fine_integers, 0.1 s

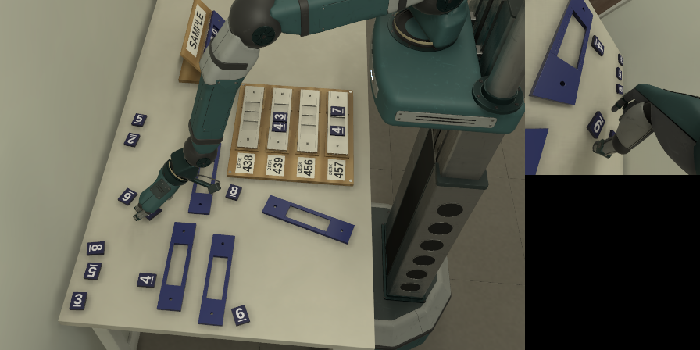R 637 205 816, 37 -29 -88, 61 79 0, 44, tips 15 6 124, 15 87 125, 6 43 75. Base. Camera 294 917 1989, 5 -58 -81, -100 -10 0
63671,20469,81573,8629,25299,-2133,4385,1471,639,12432,1481,8706,12543,574,4341,7452,0,0,0

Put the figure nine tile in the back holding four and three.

63684,20383,80059,8647,25302,-2125,2973,1471,1839,12432,1481,7506,12543,573,4343,7374,-3,1,-2
